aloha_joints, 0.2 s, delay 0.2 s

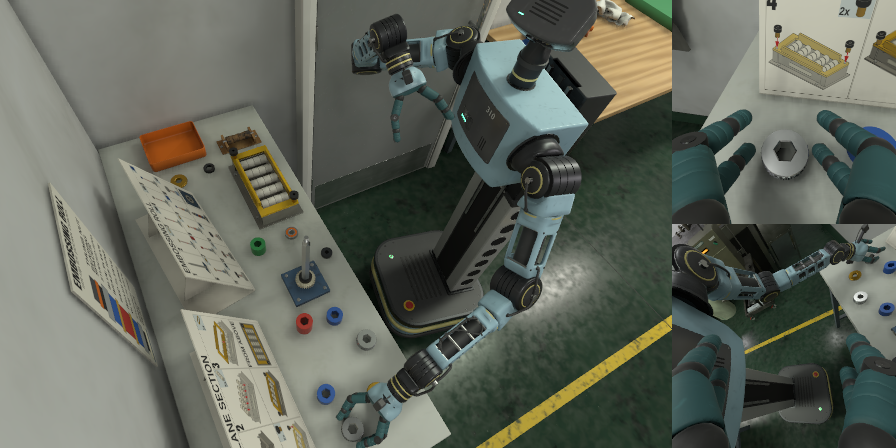R joints 66 28 -37 124 111 -87 106, 292 23 1213, -26 73 -64, 91 -3 -41, 112, tips 19 -66 131, 19 66 131, -19 66 131, -19 -66 131. L joints 7 31 11 68 27 -25 93, 572 573 812, 78 32 -54, 38 -93 0, 59, tips 19 38 131, 19 -37 131, -19 -37 131, -19 37 131. Torso joints 731. Base. Camera 719 673 1893, -19 -52 -83, -97 25 7
[0.114, 0.548, 0.197, 1.183, 0.470, -0.440, 1.624, 0.53, 0.019, 0.038, 0.131, 0.019, -0.037, 0.131, -0.019, -0.037, 0.131, -0.019, 0.037, 0.131, 1.146, 0.495, -0.651, 2.164, 1.934, -1.515, 1.842, 1.00, 0.019, -0.066, 0.131, 0.019, 0.066, 0.131, -0.019, 0.066, 0.131, -0.019, -0.066, 0.131, 0.731, 0.000, 0.000, 0.000]

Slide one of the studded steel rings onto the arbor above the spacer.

[0.146, 0.544, 0.167, 1.098, 0.494, -0.382, 1.595, 0.53, 0.019, 0.037, 0.131, 0.019, -0.038, 0.131, -0.019, -0.038, 0.131, -0.019, 0.038, 0.131, 1.146, 0.495, -0.651, 2.164, 1.934, -1.515, 1.842, 1.00, 0.019, -0.066, 0.131, 0.019, 0.066, 0.131, -0.019, 0.066, 0.131, -0.019, -0.066, 0.131, 0.731, 0.000, 0.000, 0.000]
